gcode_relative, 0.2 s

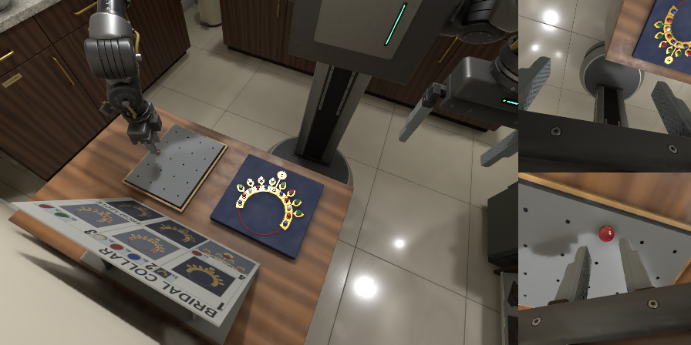R 505 -455 66, 0 0 -100, -90 -43 0, 32. L 500 179 383, 0 0 -100, 0 -100 0, 110. Base. Camera 826 -6 679, -49 -17 -85, -37 93 3

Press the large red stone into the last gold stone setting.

T1 G91 G1 X-0.9 Y-3.9 Z-4.2
